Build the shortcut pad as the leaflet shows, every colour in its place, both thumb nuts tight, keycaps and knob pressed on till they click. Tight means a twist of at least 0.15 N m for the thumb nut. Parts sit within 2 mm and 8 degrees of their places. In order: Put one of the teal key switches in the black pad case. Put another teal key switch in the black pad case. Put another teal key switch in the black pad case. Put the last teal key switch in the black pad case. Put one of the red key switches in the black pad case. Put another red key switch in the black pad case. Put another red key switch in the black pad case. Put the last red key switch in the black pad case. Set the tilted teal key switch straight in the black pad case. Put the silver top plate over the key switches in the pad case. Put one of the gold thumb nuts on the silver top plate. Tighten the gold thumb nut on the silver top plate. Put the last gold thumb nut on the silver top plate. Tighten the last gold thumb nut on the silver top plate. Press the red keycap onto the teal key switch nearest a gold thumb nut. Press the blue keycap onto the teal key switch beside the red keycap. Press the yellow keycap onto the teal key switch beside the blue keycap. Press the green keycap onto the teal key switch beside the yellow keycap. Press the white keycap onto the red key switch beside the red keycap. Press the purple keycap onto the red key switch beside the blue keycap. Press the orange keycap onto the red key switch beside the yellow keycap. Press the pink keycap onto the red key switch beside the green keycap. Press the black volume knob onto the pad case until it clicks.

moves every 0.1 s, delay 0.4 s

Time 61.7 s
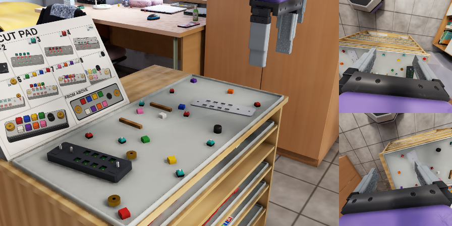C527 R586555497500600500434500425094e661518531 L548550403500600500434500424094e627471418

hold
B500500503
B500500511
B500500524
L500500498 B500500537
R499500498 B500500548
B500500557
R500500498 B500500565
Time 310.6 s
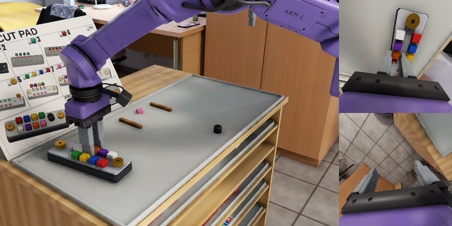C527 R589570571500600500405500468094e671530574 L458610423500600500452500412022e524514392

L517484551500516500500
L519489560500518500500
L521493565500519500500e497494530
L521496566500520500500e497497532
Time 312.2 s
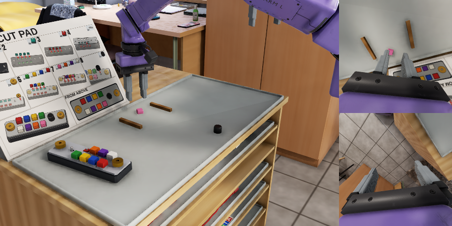C527 R589570571500600500405500468094e671530573 L479604486500600500407500462033e525511425

hold
hold
hold
L499508500
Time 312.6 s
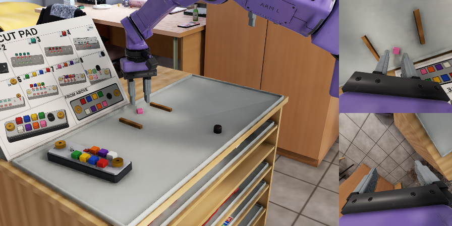C527 R589570571500600500405500468094e671530573 L480610490500600500405500469033e525516430

L498516500500499500500e496512502
L498522501
L498522501
L499515500
L500508500
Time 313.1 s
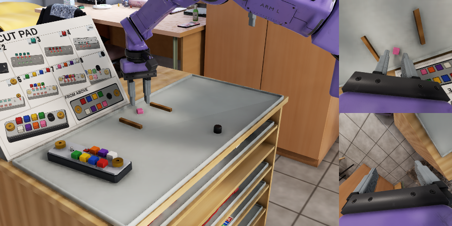C527 R589570571500600500405500468094e671530574 L480611490500600500405500469033e524516430

hold
hold
hold
L500500500500500500467
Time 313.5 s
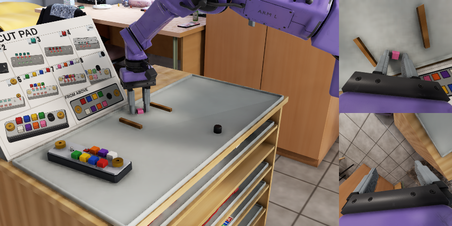C527 R589570571500600500405500468094e671530574 L480617490500600500405500468033e523521431

hold
hold
hold
hold
hold
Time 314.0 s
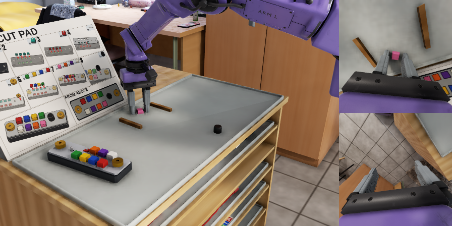C527 R589570571500600500405500468094e671530574 L480618490500600500405500468033e523521431

L500491500
L500481499
L498469493500496500500
L494462484500491500500
L488463469500486500500
L482468455500483500500
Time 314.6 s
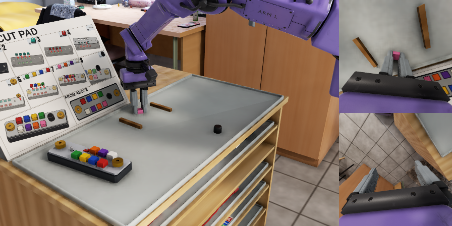C527 R589570571500600500405500468094e671530574 L480617490500600500405500468017e523521431

L478477445500481499500e500484460
L476484439499480499500e499491459
L475491437499480500500
L475496436499480500500
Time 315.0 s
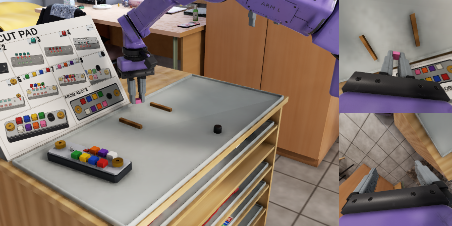C527 R589570571500600500405500468094e671530574 L478606486499600500408500461017e524514426

L475498436500480500500
L475499436500480500500
L475500436500480500500
L475502437499481500500
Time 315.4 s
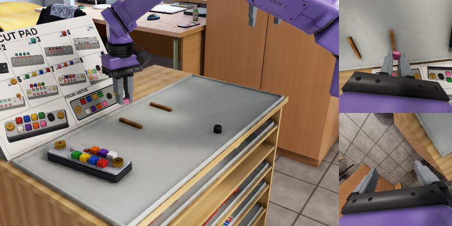C527 R589570571500600500405500468094e671530574 L470600468500600500418500442017e524510413

L476504440499482500500e499510475
L478505447499484500500
L484507459500487500500
L489508472500491500500
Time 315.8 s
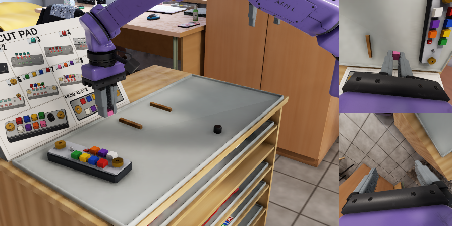C527 R589570571500600500405500468094e671530574 L462600447500600501433500426017e524509403

L495506485
hold
hold
hold
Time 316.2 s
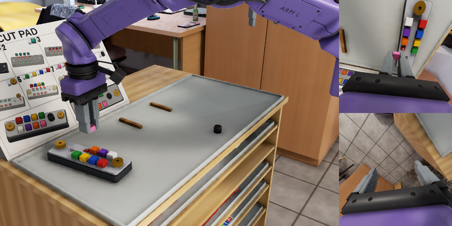C527 R589570571500600500405500468094e671530574 L454601430500600500448500414017e524513396

L500500500
hold
L499505500
L499514500500499500500
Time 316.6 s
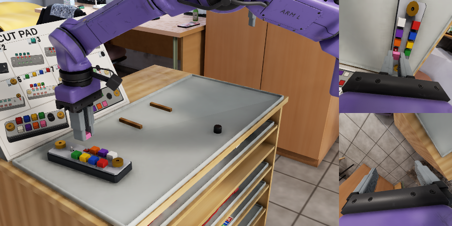C527 R589570571500600500405500468094e671530574 L453603426500600500452500412017e523514394

L499520500
L499521500
L500519500
L500516500
L500512500
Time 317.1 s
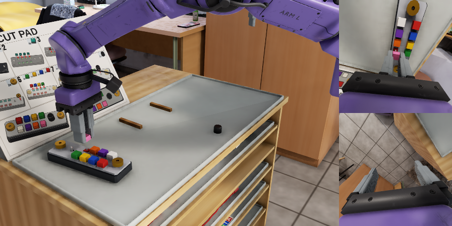C527 R589570571500600500405500468094e671530574 L453605426500600500452500412017e523515395

hold
hold
hold
L500503500
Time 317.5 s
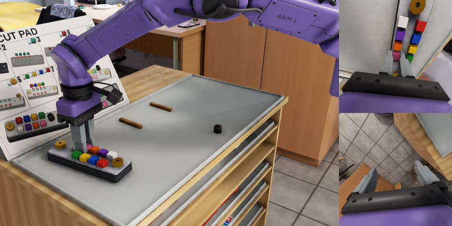C527 R589570571500600500405500468094e671530574 L453611426500600500453500412017e522518396

L500500500
L500499500
hold
hold
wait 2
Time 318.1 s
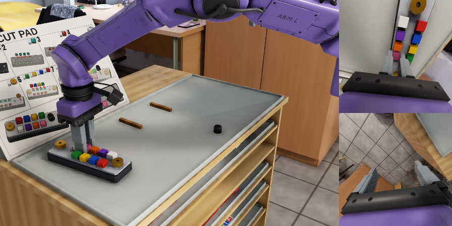C527 R589570571500600500405500468094e671530574 L453611426500600500453500412017e521518397

L500499500500500500514
L500499500500500500505
hold
hold
hold
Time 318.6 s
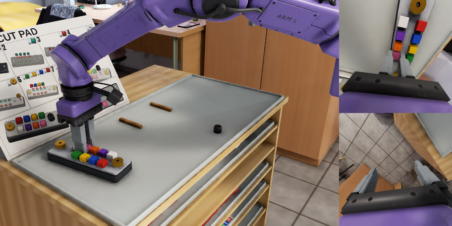C527 R589570571500600500405500468094e671530574 L453611426500600500453500412018e522518397

hold
L500491500
L502482501
L511475504500501500500
L523474509500503500515
L540478516500504500500e518471482
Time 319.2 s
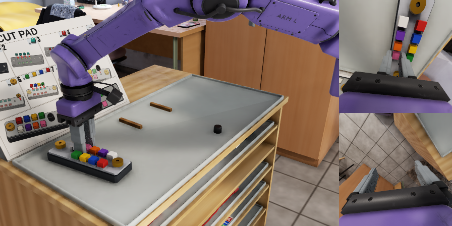C527 R589570571500600500405500468094e671530574 L453611426500600500453500412022e522518397

L554482521500505500500e522467482
L564488525500505500500e524467484
L568492527499506500500e523468490
L570495527499506499500
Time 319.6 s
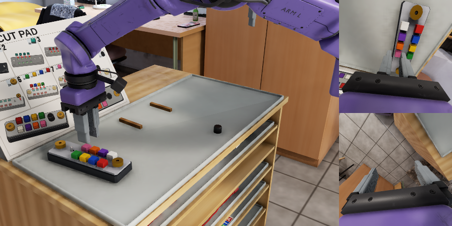C527 R589570571500600500405500468094e671530574 L457603427500600500451500413022e524513394

L570498528500506499500
L570499527500506499500
L570500527500506499500e518476507
L571501527500506499500e516479510
